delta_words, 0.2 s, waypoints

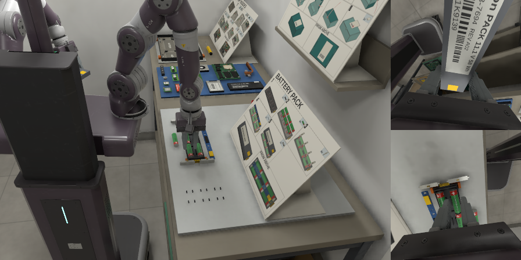R 7 716 848, 0 100 -1, -99 0 -15, 24. L -523 694 1320, 31 94 -15, 43 0 90, 59. Base. Camera 781, 2 61 79, 100 -4 0

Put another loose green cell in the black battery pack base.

R right 0 tipaway 0 L right 0 tipaway 0 close 10 B495505462
